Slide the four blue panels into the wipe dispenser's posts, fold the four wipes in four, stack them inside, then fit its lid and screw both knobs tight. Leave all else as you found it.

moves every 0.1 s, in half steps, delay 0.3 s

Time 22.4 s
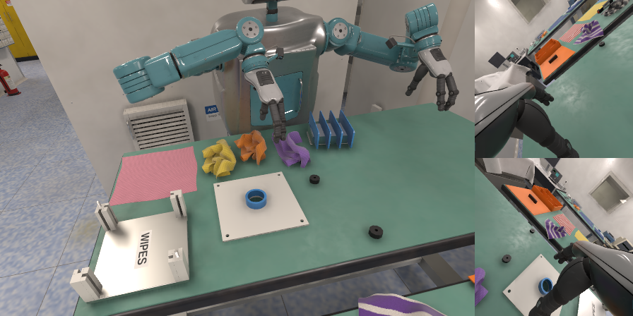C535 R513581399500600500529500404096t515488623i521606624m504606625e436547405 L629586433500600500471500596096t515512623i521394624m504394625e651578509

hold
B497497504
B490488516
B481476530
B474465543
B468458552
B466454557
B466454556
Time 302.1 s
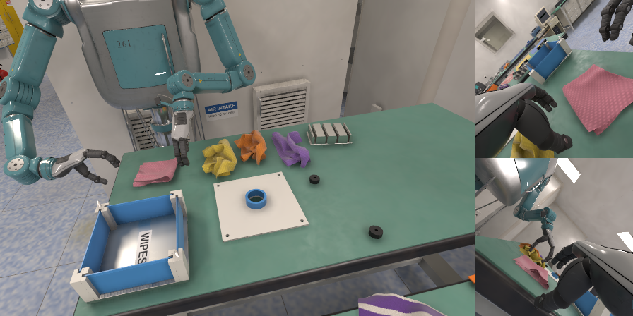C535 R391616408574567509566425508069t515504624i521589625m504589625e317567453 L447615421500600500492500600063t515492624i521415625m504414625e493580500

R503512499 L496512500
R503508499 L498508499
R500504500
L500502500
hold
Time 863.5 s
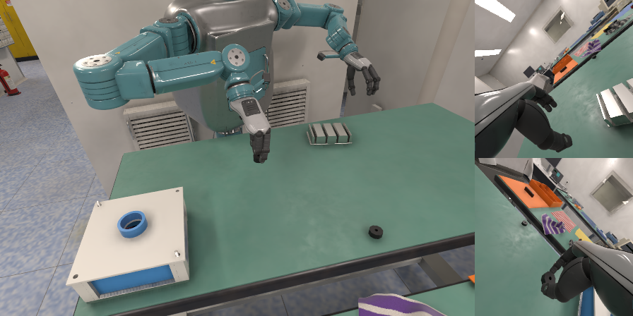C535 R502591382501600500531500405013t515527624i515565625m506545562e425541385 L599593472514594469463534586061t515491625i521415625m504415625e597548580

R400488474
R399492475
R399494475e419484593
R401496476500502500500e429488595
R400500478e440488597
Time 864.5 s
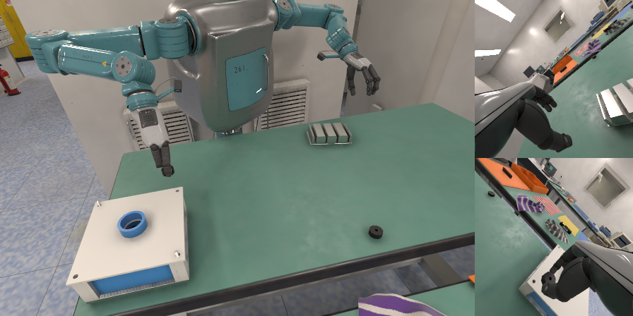C535 R448588370501600500530500404013t514527624i515565625m506545562e378531427 L599593472514594469463534586061t515491625i521415625m504415625e597548579

R403504477500502500500e490490548
R415504481e493492536
R427506484e498496522
R445508486
R460510491
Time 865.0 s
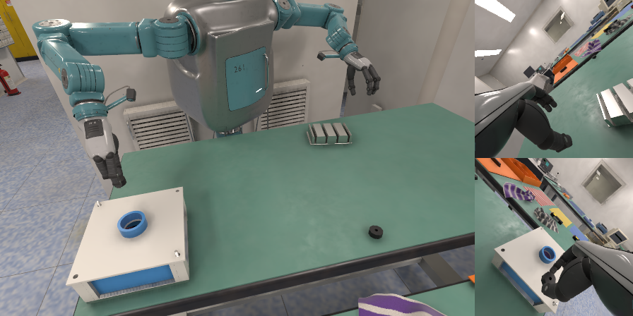C535 R422588364501600500528500404013t514527624i515565625m506545562e372528444 L599593472514594469463534586061t515491625i521415625m504415625e597548580

R473510494
R479510496
R486506496
R492504497
Rt501508498
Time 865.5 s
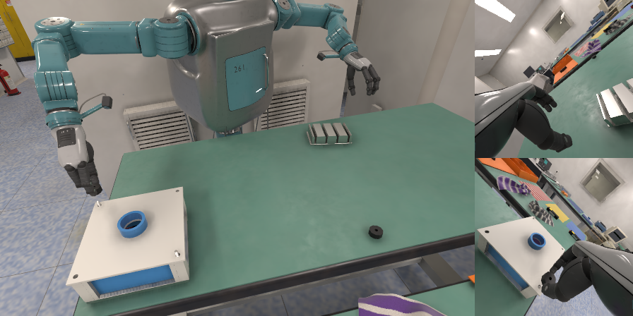C535 R410591361501600500528500404013t514527624i515565625m506545562e372527448 L599593472514594469463534586061t515491625i521415625m504415625e597548579

hold
hold
R500502500
R500504500t501506499i501494499
R500506500t501503499i501496499m500500502
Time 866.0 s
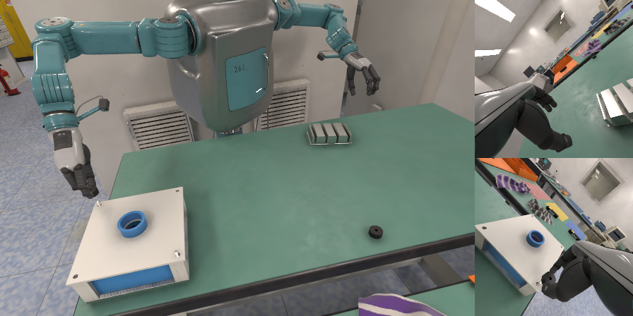C535 R408591361500600500528500404013t514527624i515566625m506545562e372528448 L599593472514594469463534586061t515491625i521415625m504415625e597548579

R502508501i501497499m500499503
R502510501m500499504
R503510499
R501508498
hold
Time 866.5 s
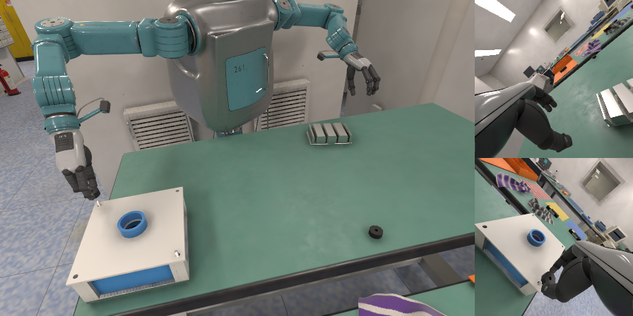C535 R409593361500600500528500404013t515527624i515566625m506544565e372528448 L599593472514594469463534586061t515491625i521415625m504415625e597548579

R500502500
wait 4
Ri500496500m500500502
R500502500
hold
R500504500
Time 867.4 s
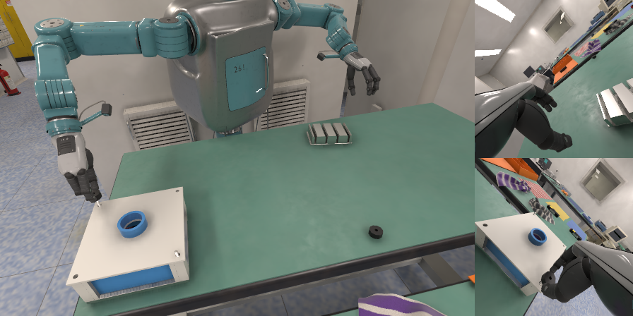C535 R409594361500600500528500404013t515527624i516566625m506544567e372528447 L599593472514594469463534586061t515491625i521415625m504415625e597548579

R500504500
R500504500
R500504500
hold
R500504500
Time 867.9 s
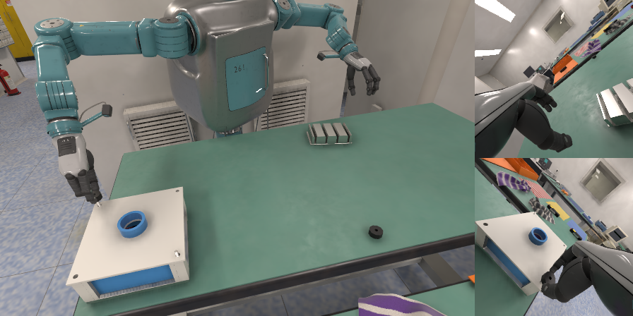C535 R409595361500600500528500404013t515527624i515566626m506544568e372528447 L599593472514594469463534586061t515491625i521415625m504415625e597548579

R500504500
R500504500
R500504500
R500504500
R499504502
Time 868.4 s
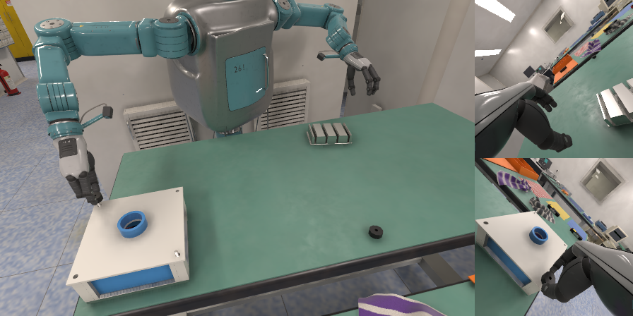C535 R409596361500600500528500404013t515527624i515566626m506544568e372528447 L599593472514594469463534586061t515491625i521415625m504415625e597548579

R499504502502500501500
R500504500
R500504500
hold
hold
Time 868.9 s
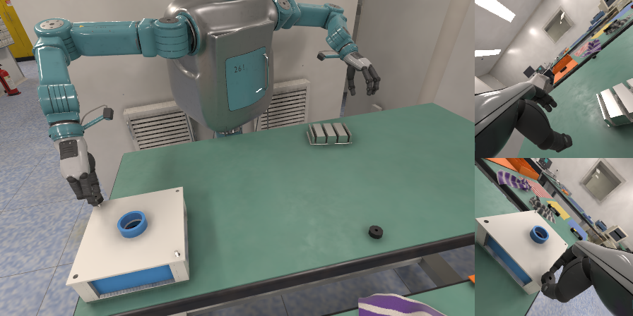C535 R409597361500600500528500404013t515527624i515566626m506544568e372528447 L599593472514594469463534586061t515491625i521415625m504415625e597548579

R500500500
hold
hold
hold
hold
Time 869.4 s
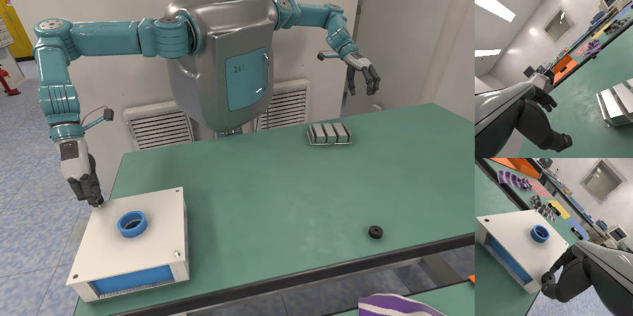C535 R409598361500600501528501404013t515527624i515566626m506544568e372528446 L599593472514594469463534586061t515491625i521415625m504415625e597548579

R500502500
hold
R500502500
R500502500
hold
R500502500499498502500
hold
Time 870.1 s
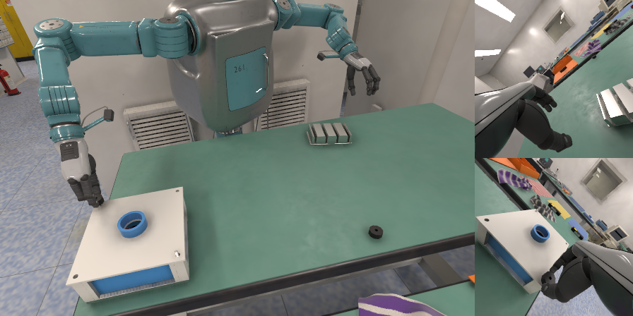C535 R409598361500600501528501404013t515527624i515566626m506544568e372528446 L599593472514594469463534586061t515491625i521415625m504415625e597548579

R500502500
hold
R500504500
hold
R500500500
Ri501495499m500500499
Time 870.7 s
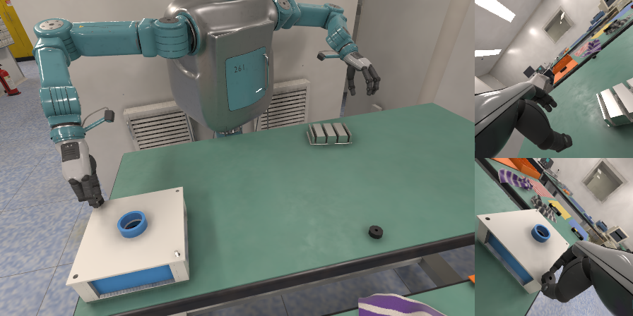C535 R409599361499600500529500404013t515527624i515566626m506544568e372529446 L599593472514594469463534586061t515491625i521415625m504415625e597548579

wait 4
Rt501509498i501491498
Rt500501499i500499499m500500502
Rt500495500i500505500m500500503
Rt496495500i503505500m500500503
Rt490498500i509502500m500500503
Rt485504500i514496500
Rt485508500i514492500m500500502
Rt492509500i509492500
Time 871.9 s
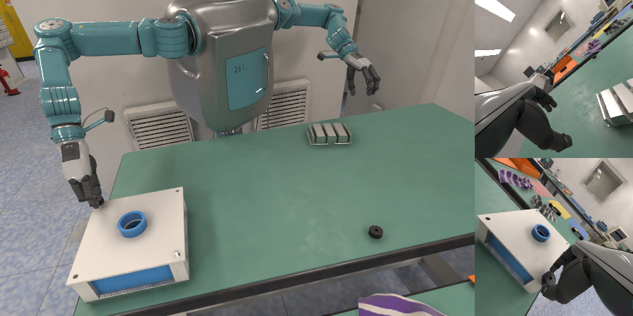C535 R409599361499600500529500404017t514524624i516569626m507544570e372528446 L599593472514594469463534586061t515491625i521415625m504415625e597548579

Rt500509500i501491499m500500502
Rt506510499i495490498
Rt508509499i494490498
Rt508505500i496495499m500501501
Rt508504500i496496499
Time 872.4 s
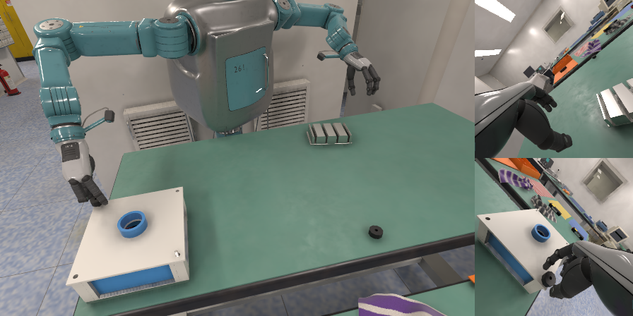C535 R409599361499600500529500404005t498532624i533561626m506544573e372528446 L599593472514594469463534586061t515491625i521415625m504415625e597548579

Rt509503499i494497498
Rt510504499i493497498
Rt512504499i493497498
Rt512505498i493496498
Rt512507498i494495498
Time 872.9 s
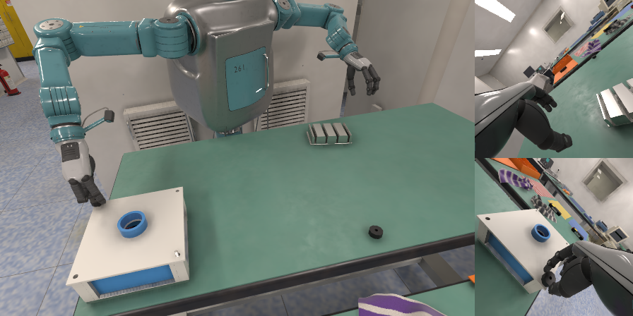C535 R409599361499600500529500404004t502533624i528559626m506544574e372528446 L599593472514594469463534586061t515491625i521415625m504415625e597548579

Rt510508498i494493498
R500500500t508508498
Rt504497500i497503500
Rt502495500i499505500
Rt500495500i501505500
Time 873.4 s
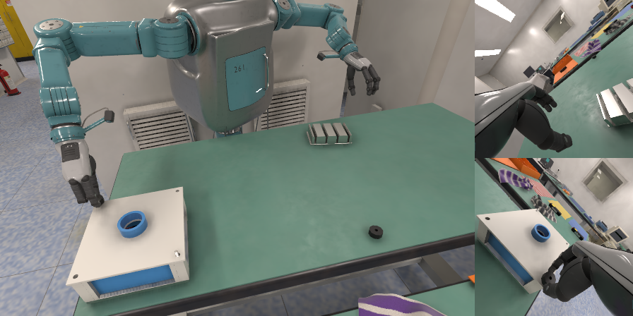C535 R409599361499600500529500404011t513528624i517565626m506544574e372529446 L599593472514594469463534586061t515491625i521415625m504415625e597548579

Rt493497500i506503500
Rt486502500i513498500
Rt482507500i516493500
Rt487509500i512491500
Rt496509499i505491499
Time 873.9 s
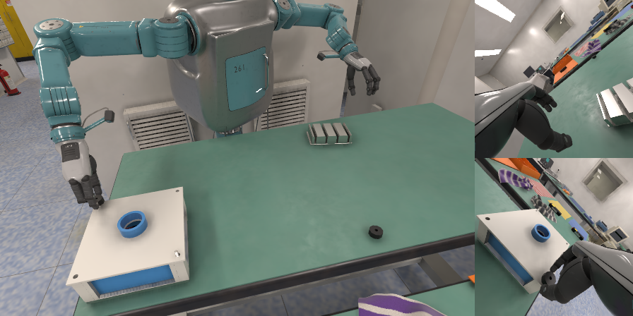C535 R409599361499600500529500404019t515523624i516570626m507544575e372529446 L599593472514594469463534586061t515491625i521415625m504415625e597548579

Rt504510499i497491498
Rt508510499i494490498
Rt509506500i495494499
Ri496496499
Rt509504499i495496498
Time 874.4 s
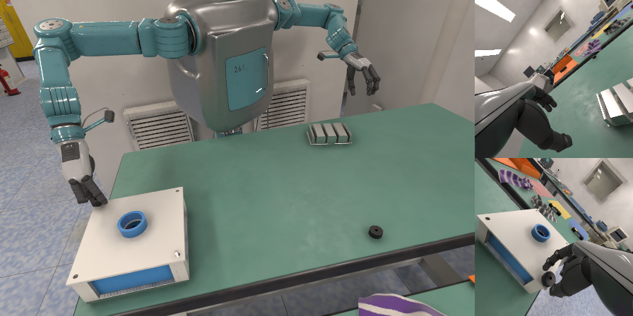C535 R409599361499600500529500404003t499533624i531559625m507544575e372528446 L599593472514594469463534586061t515491625i521415625m504415625e597548579

Rt510504499i494497498
Rt511504498i493497498
Rt512505498i493496498
Rt512506498i493495498
Rt511508498i494494498
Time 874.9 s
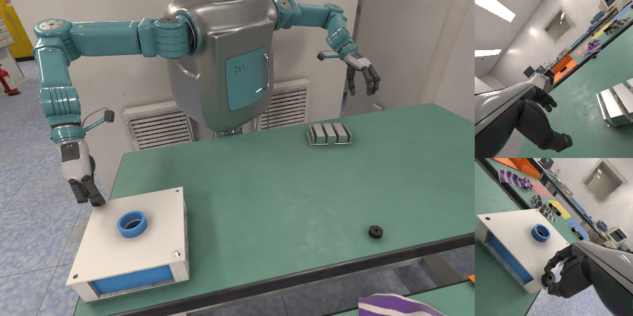C535 R409599361499600500529500404005t503532624i527560626m507544575e372528446 L599593472514594469463534586061t515491625i521415625m504415625e597548579

Ri496493498
Rt504499500i497502500
Rt502496500i498505500
Rt502495500i499506500
Rt496496500i503504500
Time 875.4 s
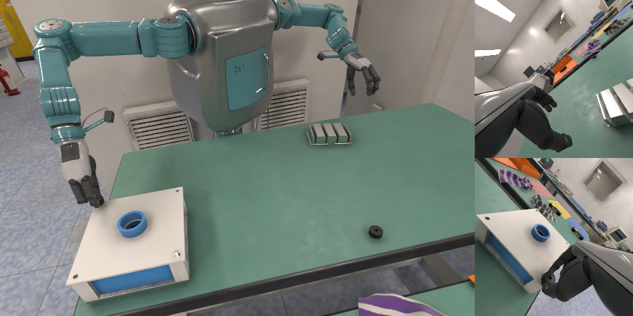C535 R409599361499600500529500404012t514528624i516565626m507544575e372529446 L599593472514594469463534586061t515491625i521415625m504415625e597548579

Rt489500500i511500500
Rt483505500i516495500
Rt484509500i515492500
Rt492509499i507491499
Rt501510499i499490499
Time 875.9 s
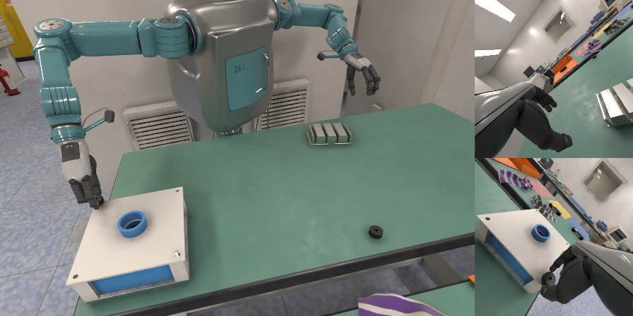C535 R409599361499600500529500404019t512523624i519570626m507544575e372529446 L599593472514594469463534586061t515491625i521415625m504415625e597548579

Rt507510499i494490498
Rt509506500
Ri496495499
Rt508504499i495496498
Rt509504499i494496498
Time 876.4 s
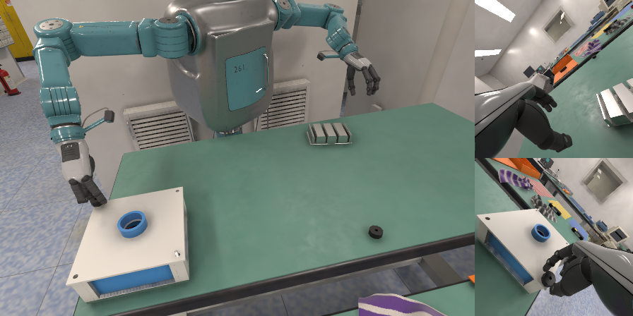C535 R409599361499600500529500404002t499534624i530558625m507544575e372528446 L599593472514594469463534586061t515491625i521415625m504415625e597548579

Rt511504499i494496498
Rt512504499i493496498
Rt513505498i493495498
Rt512507498i493494498
Rt510509497
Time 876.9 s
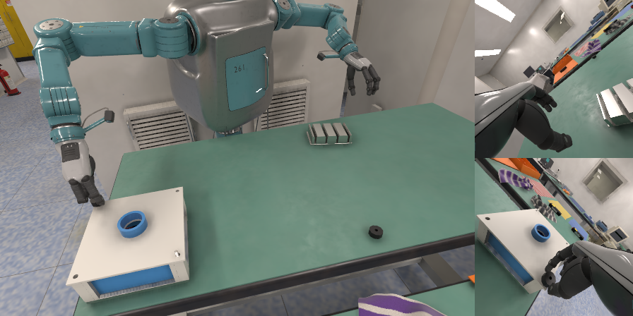C535 R409599361499600500529500404007t503531624i525561626m507544575e372528446 L599593472514594469463534586061t515491625i521415625m504415625e597548579

Rt505500500i496501500
Rt503497500i498503500
Rt502495500i498505500
Rt499496499i501504499
Rt491499500i507502500
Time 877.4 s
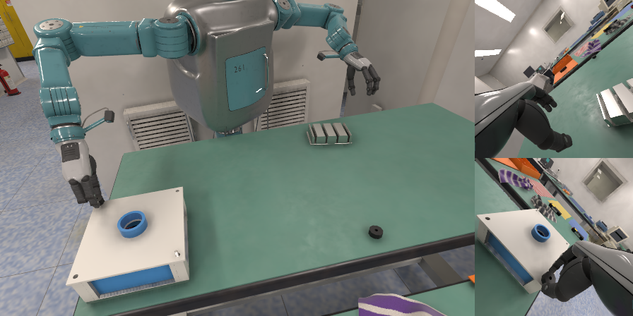C535 R409599361499600500529500404013t515527624i516566626m507544575e372529446 L599593472514594469463534586061t515491625i521415625m504415625e597548579

Rt484504500i514497500
Rt482508500i516493500
Rt489509500i511491500
Rt498509499i503491499
Rt505510499i496490498
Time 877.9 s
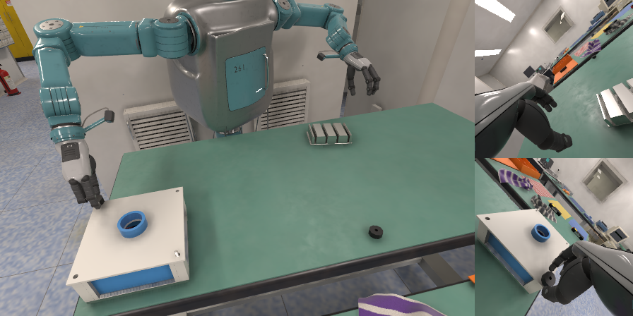C535 R409599361499600500529500404018t508524624i522570626m507544575e372528446 L599593472514594469463534586061t515491625i521415625m504415625e597548579

Rt508510499i494490498
Rt508505500i495494499
Rt508504500i496496499
Rt509503499i495497498
Rt510504499i494497498
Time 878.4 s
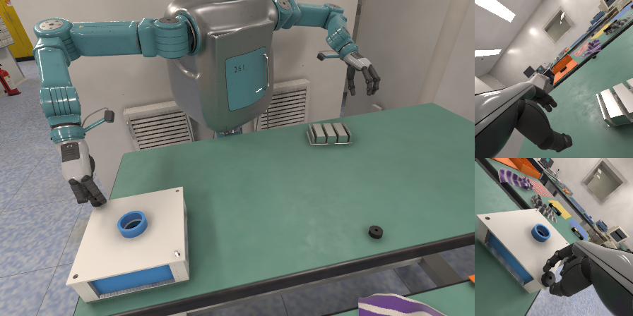C535 R409599361499600500529500404001t500535624i530557625m507544575e372528446 L599593472514594469463534586061t515491625i521415625m504415625e597548579

Rt511504498i493497497
Rt512505498i493496498
Rt512506498i493495498
Rt511507498i494493498
hold
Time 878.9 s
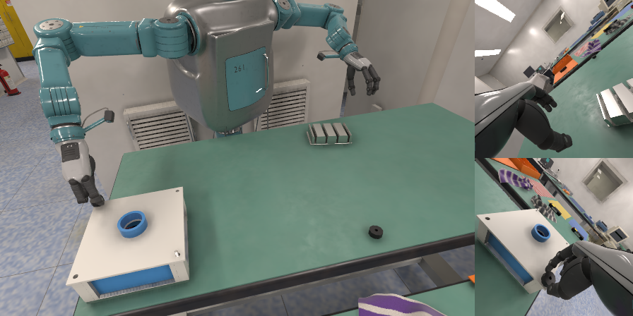C535 R409599361499600500529500404007t505531624i524562626m507544575e372528446 L599593472514594469463534586061t515491625i521415625m504415625e597548579

Rt504498500i497502500
Rt503495500i499505500
Rt501495500i500506500
Rt495497500i505504500
Rt487501500i512499500
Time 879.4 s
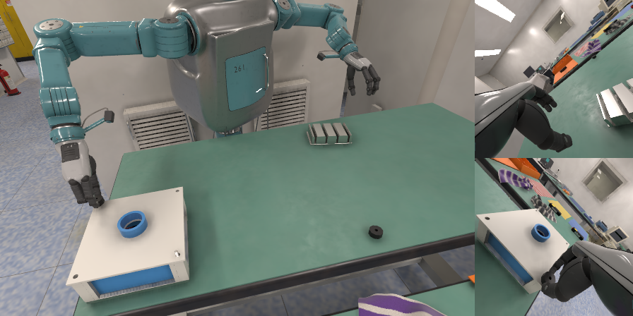C535 R409599361499600500529500404012t515527624i515565626m507544575e372529446 L599593472514594469463534586061t515491625i521415625m504415625e597548579

Rt483506500i516494500
Rt485509500i514492500
Rt494509500i506491500
Rt502510499i498490498
Rt507511499i493489498
